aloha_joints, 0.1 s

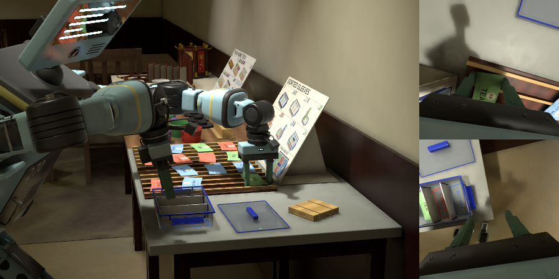R joints 145 39 -100 118 96 -80 57, 476 -136 136, 19 5 -98, 36 -93 2, 68. L joints 121 36 -90 65 88 -88 -37, 650 299 22, 0 0 -100, -92 -39 0, 56. Torso joints 305. Base. Camera 807 -1562 625, -16 96 -25, 99 16 0
[2.104, 0.627, -1.567, 1.141, 1.539, -1.528, -0.654, 0.51, 2.528, 0.686, -1.742, 2.066, 1.678, -1.402, 0.997, 0.62, 0.305, 0.000, 0.000, 0.000]

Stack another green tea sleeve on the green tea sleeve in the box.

[2.135, 0.631, -1.550, 1.154, 1.548, -1.571, -0.636, 0.49, 2.528, 0.685, -1.743, 2.066, 1.678, -1.403, 0.998, 0.62, 0.305, 0.000, 0.000, 0.000]
